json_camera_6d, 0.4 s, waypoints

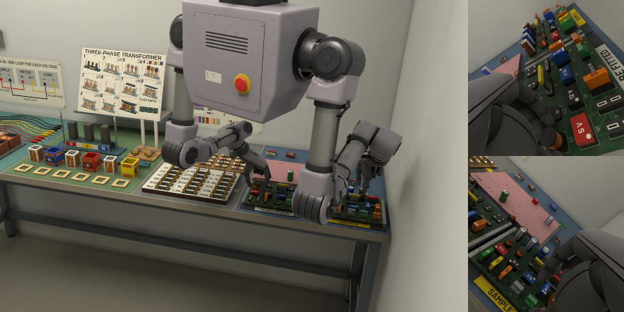R 415 94 1459, -3 90 43, 5 -43 90, 18, tips 15 23 124, 23 70 125, 5 43 74, -11 40 66, -27 38 60. L 85 107 1716, -2 91 41, -100 -1 -2, 30, tips 15 -24 124, 23 -70 125, 5 -68 125, -12 -41 60, -27 -38 54. Base. Camera 844, 3 -91 -42
{"right": {"position": [0.415, 0.094, 1.459], "rotation": [-0.998, -0.047, 0.029, 0.046, -0.429, 0.902], "gripper": 0.018, "thumb": [0.015, 0.023, 0.124], "index": [0.023, 0.070, 0.125], "middle": [0.005, 0.043, 0.074], "ring": [-0.011, 0.040, 0.066], "little": [-0.027, 0.038, 0.060]}, "left": {"position": [0.085, 0.107, 1.716], "rotation": [0.013, 0.415, -0.910, -1.000, -0.014, -0.021], "gripper": 0.030, "thumb": [0.015, -0.024, 0.124], "index": [0.023, -0.070, 0.125], "middle": [0.005, -0.068, 0.125], "ring": [-0.012, -0.041, 0.060], "little": [-0.027, -0.038, 0.054]}, "base": [0.000, 0.000, 0.000]}

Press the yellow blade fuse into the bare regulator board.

{"right": {"position": [0.415, 0.094, 1.459], "rotation": [-0.999, -0.046, 0.029, 0.046, -0.430, 0.902], "gripper": 0.018, "thumb": [0.016, 0.023, 0.124], "index": [0.022, 0.070, 0.125], "middle": [0.005, 0.043, 0.074], "ring": [-0.012, 0.041, 0.066], "little": [-0.027, 0.038, 0.059]}, "left": {"position": [0.085, 0.096, 1.711], "rotation": [0.013, 0.414, -0.910, -1.000, -0.015, -0.021], "gripper": 0.030, "thumb": [0.015, -0.024, 0.124], "index": [0.023, -0.070, 0.125], "middle": [0.005, -0.069, 0.125], "ring": [-0.011, -0.040, 0.065], "little": [-0.027, -0.038, 0.059]}, "base": [0.000, 0.000, 0.000]}
